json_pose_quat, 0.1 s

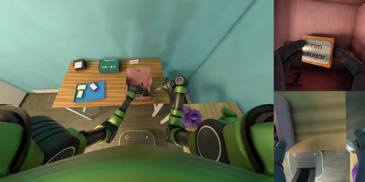R 507 -233 119, 24 1 -97, 3 -100 0, 126, tips 0 -75 145, 12 74 147, -12 74 146. L 518 -54 27, 28 2 -96, 3 -100 -1, 61, tips 0 39 145, 12 -36 146, -12 -42 147. Base. Head 0 61. Camera 98 -1 848, 49 0 -87, 0 -100 0
{"right": {"position": [0.507, -0.233, 0.119], "rotation": [0.003, -0.993, -0.014, -0.121], "gripper": 0.126, "thumb": [0.000, -0.075, 0.145], "index": [0.012, 0.074, 0.147], "middle": [-0.012, 0.074, 0.146]}, "left": {"position": [0.518, -0.054, 0.027], "rotation": [0.006, -0.990, -0.013, -0.142], "gripper": 0.061, "thumb": [0.000, 0.039, 0.145], "index": [0.012, -0.036, 0.146], "middle": [-0.012, -0.042, 0.147]}, "base": [0.000, 0.000, 0.000], "head": [0.000, 1.060]}

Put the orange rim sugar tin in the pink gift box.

{"right": {"position": [0.507, -0.233, 0.120], "rotation": [0.002, -0.993, -0.015, -0.121], "thumb": [0.000, -0.076, 0.146]}, "left": {"position": [0.518, -0.054, 0.023], "rotation": [0.002, -0.990, -0.013, -0.139], "gripper": 0.062, "thumb": [0.000, 0.038, 0.145], "index": [0.012, -0.040, 0.148], "middle": [-0.012, -0.039, 0.147]}, "head": [-0.003, 1.060]}
